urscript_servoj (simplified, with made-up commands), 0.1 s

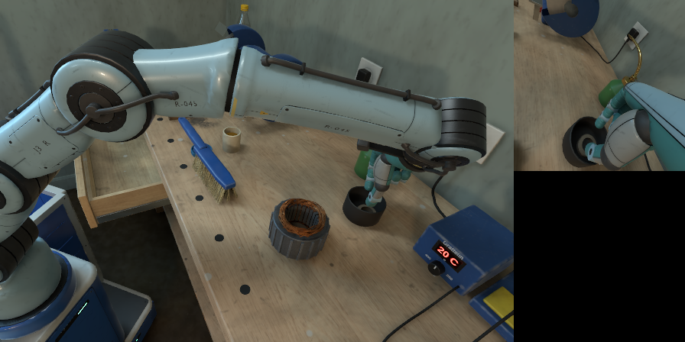R joints -16 31 11 56 37 77 -86, 945 330 954, 0 0 -100, -9 100 0, 16, tips 18 32 148, 18 79 150, 8 52 88, -12 48 79, -25 46 71. Camera 815 -197 1378, -18 75 -64, 95 30 9
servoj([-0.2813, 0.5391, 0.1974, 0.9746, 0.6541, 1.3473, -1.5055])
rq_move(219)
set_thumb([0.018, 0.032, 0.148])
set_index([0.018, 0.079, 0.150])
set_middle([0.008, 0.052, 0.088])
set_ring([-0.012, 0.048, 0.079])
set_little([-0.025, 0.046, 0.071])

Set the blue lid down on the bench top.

servoj([-0.2839, 0.5698, 0.1419, 0.8959, 0.6457, 1.4598, -1.4820])
rq_move(234)
set_thumb([0.018, 0.035, 0.148])
set_index([0.018, 0.073, 0.150])
